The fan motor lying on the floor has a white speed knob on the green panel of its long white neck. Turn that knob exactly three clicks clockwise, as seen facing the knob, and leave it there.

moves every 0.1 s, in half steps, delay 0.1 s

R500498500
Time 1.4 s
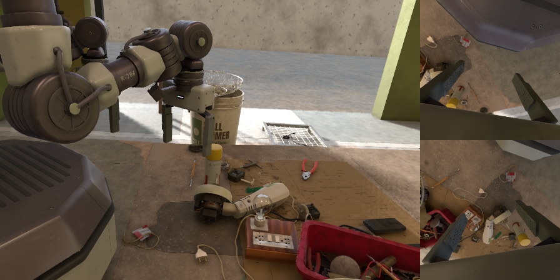C522 R490570406500600500417500556104e446531351 L430572437500600500417500556104e358532424

hold
L498498499
L498498499
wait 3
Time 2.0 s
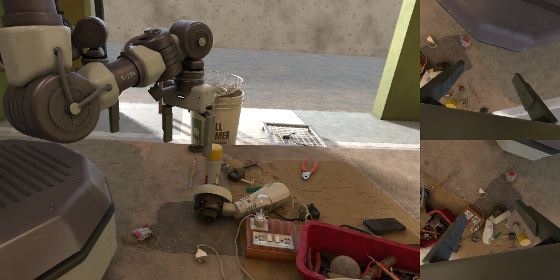C522 R490570406500600500417500556104e446531351 L430572437500600500417500556104e358532424

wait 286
R506496507501496498460 L499496508503500499500
R516492518499492497460 L497490518504500495500
R532488533499484497460 L493482532509500493500
R545484548498476495500 L491476546512500492500
R558480562499468493500 L488468558515500489500
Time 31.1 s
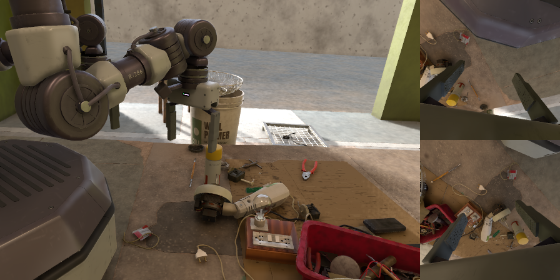C522 R495568412501600499412501548100e452531358 L429569442503600505417500556104e356532428

R566476570499466493460 L487462562518502488500
R569474573499464491460 L486458564519502486500
R571474574498464490468 L487454562519502486500
R569476573498464490500 L486452557518502488500
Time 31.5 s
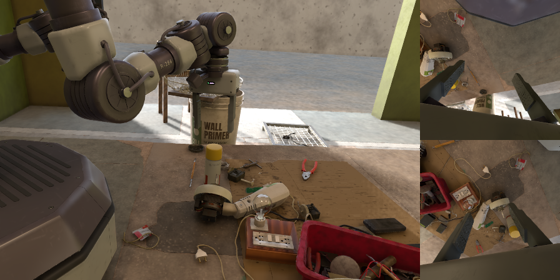C522 R507564425506600499404506527070e460529369 L427562454511598516418500557104e351531434

R569476573499464493500 L485450555520504489500
R568474575499464493500 L482448551521504487500
R570474576499464491500 L481444549521504487500
R569474573499464491500 L483442545518504488500
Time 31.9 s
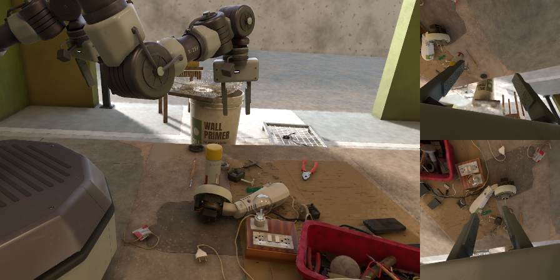C522 R522560441512599499401512501047e470522385 L423551465521593529419499559104e344529442

R567476572499464491500 L485442541518504488500
R568476575499464491500 L482442538518506488500
R568476575499464491500 L481442535517506490500
R561476565499468491500 L484446528517506492500
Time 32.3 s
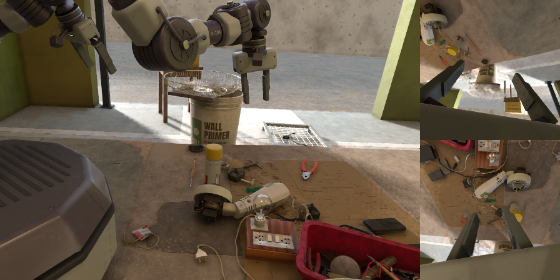C522 R539554459518598502406518470047e482507402 L419537476531585542422498562104e336526450

R553480555499472493500 L486452522517504492500
R535486539500480496500 L489466515511502494500e484488522
R522490525502488496500 L494478508506502496500e489490519
R509496510 L498490504
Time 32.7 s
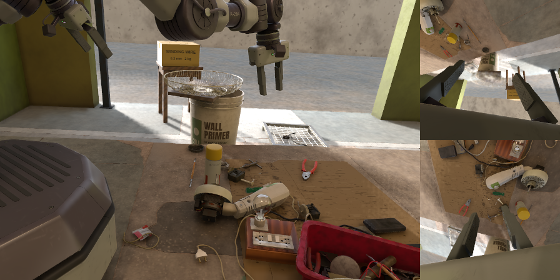C522 R549551469521598504413520454047e488498409 L417529480536579549423496564104e333524453

R501498503
hold
hold
hold
hold
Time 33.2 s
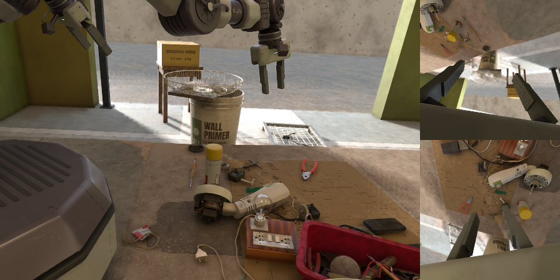C522 R550551471522597505414521453047e489496410 L417528481537579549424496564104e333524455

hold
R498496499
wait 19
R499502497 L499504497
R499510497e499510502 L499510497e500512500
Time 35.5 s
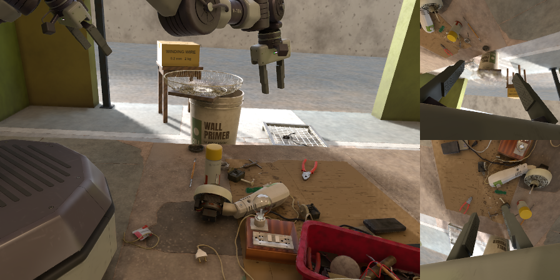C522 R550551470522597505414521453047e488496410 L417528480537579549424496564104e333524454

R500520500e499522502 L498520499e502524501
R499528502e501530503 L500528500e504532502
R500534500e501536503 L500534500e502538501
R499540497e499540502 L500542500e498542499
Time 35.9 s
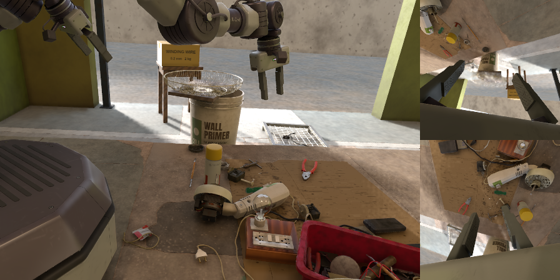C522 R550556471522597505414521453047e488501410 L417533480537579549424496564104e333528455

R498548499e499542502 L500550500e494542498
R498550499e502540501 L498552499e493542497
R500542500e502538501 L499542497e498542499
R501540498e501540503 L499540497e500542500
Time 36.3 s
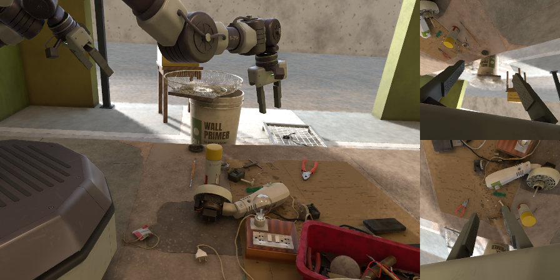C522 R550568470522597505414521453047e488512410 L417545480537579549424496564104e331539454

R498540499e499542502 L501542498e501544498
R498542499e500540500 L500544500e501542498
R498536499e502538501 L500538500e503542499
R501538498e502540501 L498540499e500542500
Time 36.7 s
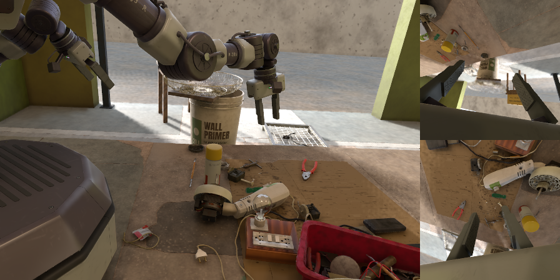C522 R550577470522597505414521453047e488521410 L417554480537579549424496564104e331548454

R500538500e501540503 L498538499e502542501
R500540500e499540502 L500540500e503542499
R498538499e499540502 L501540498e503542499
R498536499e500540500 L501538498e503540499
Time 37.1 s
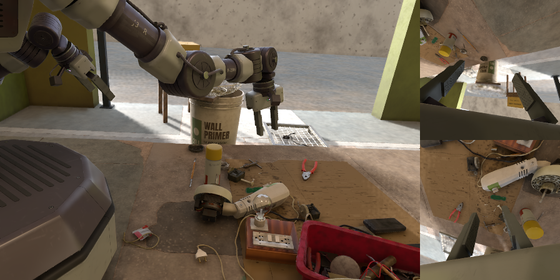C522 R550585470522597505414521453047e488528410 L417562481537579549424496564104e331555454

R498540499e502540501 L498540499e500542500
R500542500e502540501 L500542500e498542499
R500540500e499540502 L500540500e501542498
R500538500e499540502 L500540500e501540498
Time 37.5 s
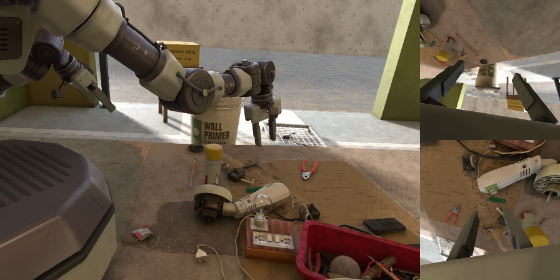C522 R550594470522597505414521453047e488537410 L417571480537579549424496564104e331564454

R498536499e500540500 L498538499e500542500
R499536497e502540501 L499538497e502542501
R501540498e500540500 L501540498e500542500
R500542500e500540500 L500542500e501542498
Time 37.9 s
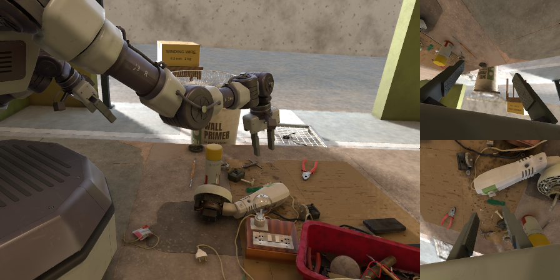C522 R550603470522597505414521453047e488546410 L417580480537579549424496564104e332573454

R499540502e499540502 L500540500e501542498
R500536500e500540500 L500538500e501542498
R498538499e500540500 L500540500e500542500
R499538497e500540500 L498540499e500542500
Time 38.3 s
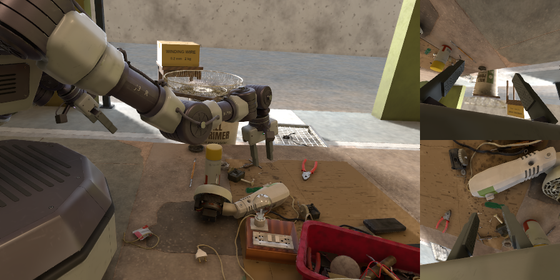C522 R550613470522597505414522453047e488557410 L417590480537579549424496564104e332584454

R500538500e500540500 L498538499e500542500
R500534500e502540501 L500534500e504544500
R500526500e502538501 L500526500e510542502
R500516500e500526500 L501518498e508528501
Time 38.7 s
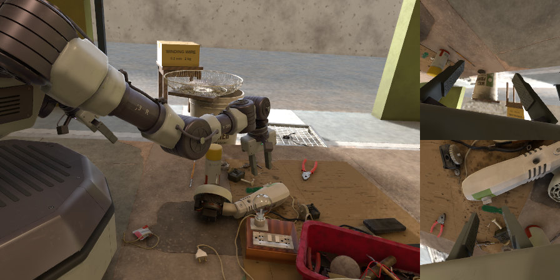C522 R550620470522598505414521453047e488564410 L417597480537579549424496564104e332591454

R500506500e499512502 Le502512501
L500502500
hold
hold
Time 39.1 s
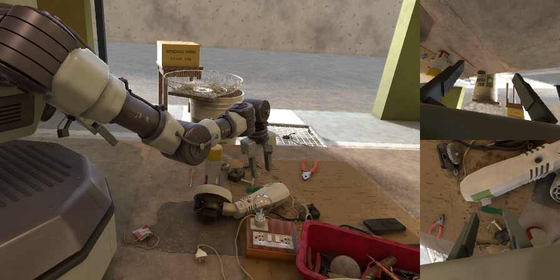C522 R550621470522597505414521453047e488568410 L417599480537579549424496564104e333595455

hold
hold
hold
hold
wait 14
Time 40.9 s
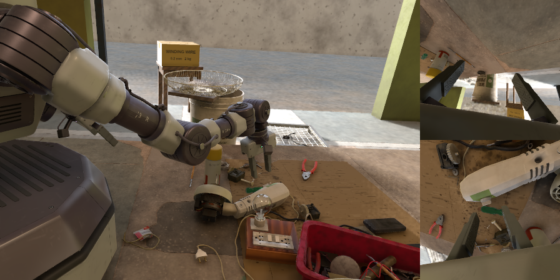C522 R550622470522597505414521453047e488568410 L417599480537579549424496564104e333595455

hold
hold
hold
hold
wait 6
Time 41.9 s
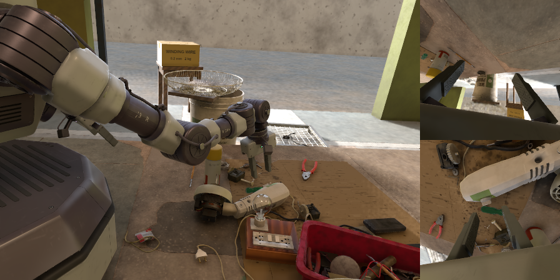C522 R550622470522597505414521453047e488568410 L417599480537579549424496564104e333595455

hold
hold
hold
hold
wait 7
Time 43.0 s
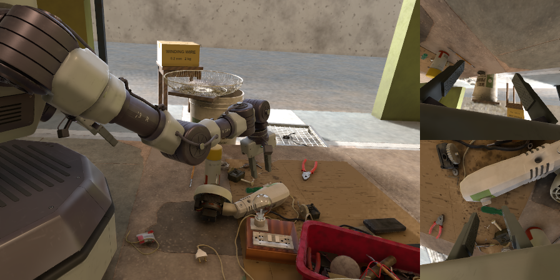C522 R550622470522597505414521453047e488568410 L417599480537579549424496564104e333595455

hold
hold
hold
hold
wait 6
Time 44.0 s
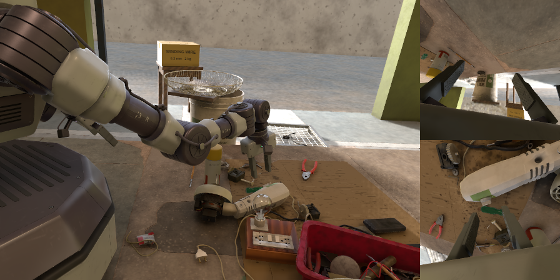C522 R550622470522597505414521453047e488568410 L417599480537579549424496564104e333595455

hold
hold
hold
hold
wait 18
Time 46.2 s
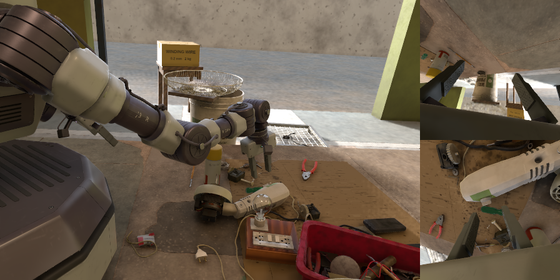C522 R550622470522597505414521453047e488568410 L417599480537579549424496564104e333595455

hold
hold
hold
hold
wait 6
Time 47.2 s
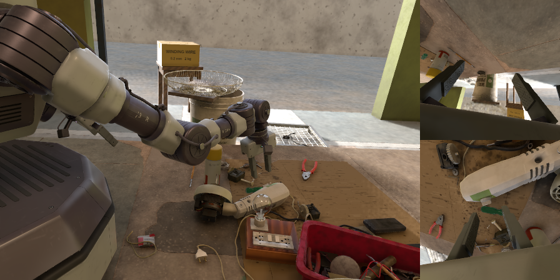C522 R550622470522597505414521453047e488568410 L417599480537579549424496564104e333595455

R502506501
R508516501501500498500
R512526503502500496500
R515534504502500494491
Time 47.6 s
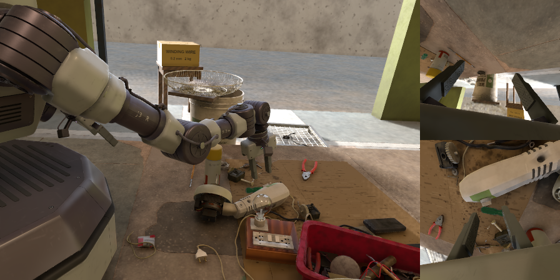C522 R551624471522597505415522453047e489567410 L417599480537579549424496564104e333595455

R515538504
R514538502
R510530502501500498500
R508526501
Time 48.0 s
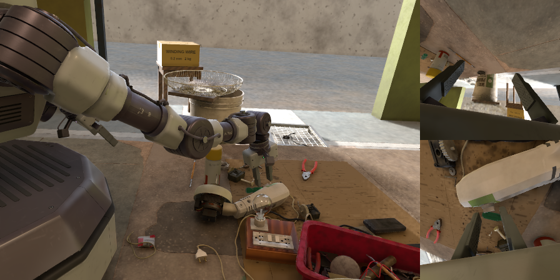C522 R554632472524597506415524453038e490564412 L417599480537579549424496564104e333595455

R504518502
R502508501
R500502500
R500498500
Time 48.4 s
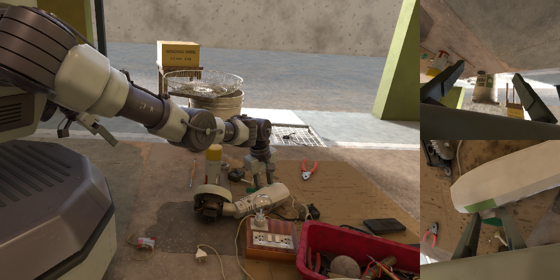C522 R555636472525597506415525453038e491560414 L417599480537579549424496564104e333595455

hold
R498496499500500500462
R498498499
hold
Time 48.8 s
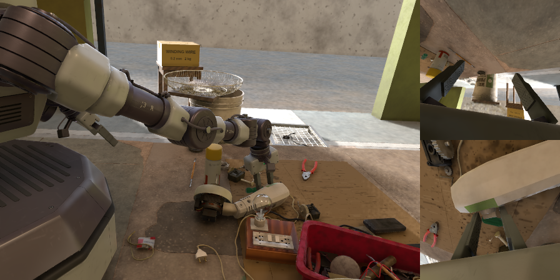C522 R555636472525597506415525453038e491560414 L417599480537579549424496564104e333595455

hold
hold
hold
hold
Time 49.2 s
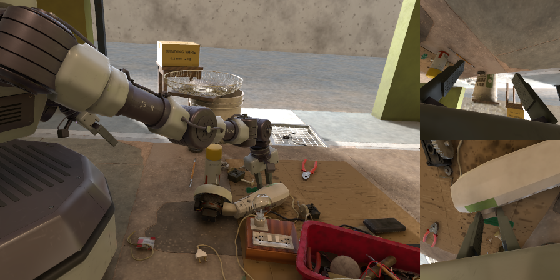C522 R555637472525597506415525453027e491559415 L417599480537579549424496564104e333595455

hold
hold
hold
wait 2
R501498498504502495500
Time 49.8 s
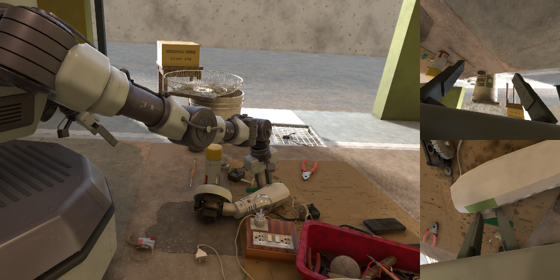C522 R555637472525597506415525453027e491559415 L417599480537579549424496564104e333595455

R503496499507504488500
R504496500512508481500
R506496501517512475500
R506496501519512471500
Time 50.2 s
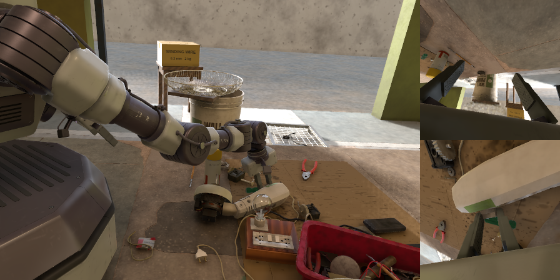C522 R556636472534593511416536460027e488568410 L417599480537579549424496564104e333595455

R504494502519512471500
R504494502518514473500
R504494500517514475500
R503496499515510480500
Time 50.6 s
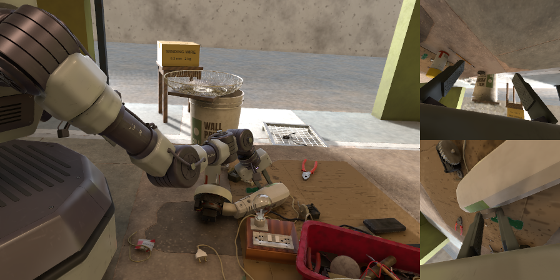C522 R557635473557580520423560476027e482581399 L417599480537579549424496564104e333595455

R500496500509506489511
R498498499504502495500
R498498499501500498500
hold
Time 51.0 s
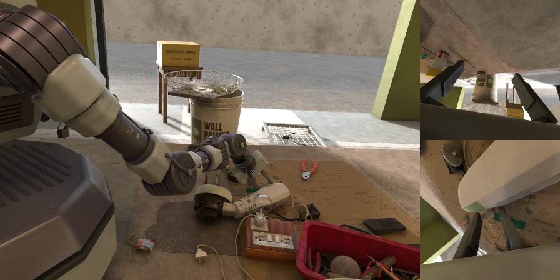C522 R557635473561576522426565481038e481582397 L417599480537579549424496564104e333595455

hold
R500498500496498505500
R498500499493494510500
R498500499488492517500
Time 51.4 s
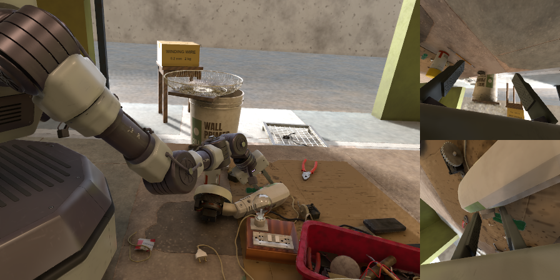C522 R557635473559578521425563479038e482582398 L417599480537579549424496564104e333595455

R497502497483488523500
R494500498482486527500
R493500497481486529500
R494498498479486528500
